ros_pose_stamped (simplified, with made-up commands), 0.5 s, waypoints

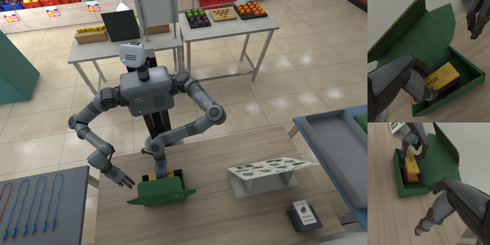R 458 -256 936, 0 0 -100, 78 63 0, 96, tips 16 -13 122, 29 106 124, 6 107 125, -13 40 67. L 488 -45 920, -1 1 -100, -99 11 1, 40, tips 16 -17 124, 26 -73 124, 6 -73 125, -14 -42 57. Base. Camera 846 36 1975, -54 12 -83, 26 96 -4
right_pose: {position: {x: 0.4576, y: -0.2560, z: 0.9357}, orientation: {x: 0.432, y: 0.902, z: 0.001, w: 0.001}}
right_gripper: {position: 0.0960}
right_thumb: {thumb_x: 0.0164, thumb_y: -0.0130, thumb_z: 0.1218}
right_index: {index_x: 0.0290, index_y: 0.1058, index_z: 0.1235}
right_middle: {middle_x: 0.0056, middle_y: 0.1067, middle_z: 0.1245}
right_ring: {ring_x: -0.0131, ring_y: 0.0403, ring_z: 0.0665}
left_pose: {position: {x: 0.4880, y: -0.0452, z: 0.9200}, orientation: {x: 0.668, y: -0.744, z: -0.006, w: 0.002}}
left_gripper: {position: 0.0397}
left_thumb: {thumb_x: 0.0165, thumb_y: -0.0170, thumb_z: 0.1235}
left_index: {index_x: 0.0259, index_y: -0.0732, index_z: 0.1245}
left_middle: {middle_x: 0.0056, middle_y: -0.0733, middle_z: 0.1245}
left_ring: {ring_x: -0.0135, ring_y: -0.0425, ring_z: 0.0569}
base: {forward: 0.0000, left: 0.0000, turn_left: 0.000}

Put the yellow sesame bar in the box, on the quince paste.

right_pose: {position: {x: 0.4576, y: -0.2558, z: 0.9363}, orientation: {x: 0.439, y: 0.898, z: 0.001, w: 0.000}}
right_thumb: {thumb_x: 0.0165, thumb_y: -0.0131, thumb_z: 0.1219}
right_index: {index_x: 0.0292, index_y: 0.1062, index_z: 0.1230}
right_middle: {middle_x: 0.0056, middle_y: 0.1070, middle_z: 0.1244}
right_ring: {ring_x: -0.0133, ring_y: 0.0403, ring_z: 0.0666}
left_pose: {position: {x: 0.5349, y: -0.0492, z: 0.8512}, orientation: {x: 0.664, y: -0.747, z: -0.007, w: 0.000}}
left_gripper: {position: 0.0254}
left_thumb: {thumb_x: 0.0184, thumb_y: -0.0355, thumb_z: 0.1204}
left_index: {index_x: 0.0250, index_y: -0.0640, index_z: 0.1229}
left_middle: {middle_x: 0.0056, middle_y: -0.0643, middle_z: 0.1222}
left_ring: {ring_x: -0.0133, ring_y: -0.0417, ring_z: 0.0575}
base: {forward: -0.0001, left: 0.0000, turn_left: -0.001}
